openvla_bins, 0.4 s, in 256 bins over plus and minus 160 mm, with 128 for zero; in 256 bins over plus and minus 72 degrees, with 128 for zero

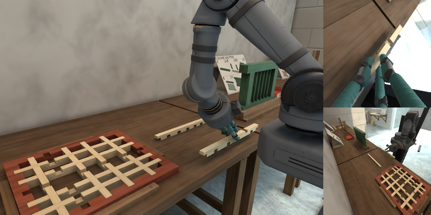R 259 96 795, 53 51 68, 52 -83 22, 21. Base. Camera 397, 1 -95 -31

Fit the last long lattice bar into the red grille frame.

92 108 129 128 109 122 19 128 128 128
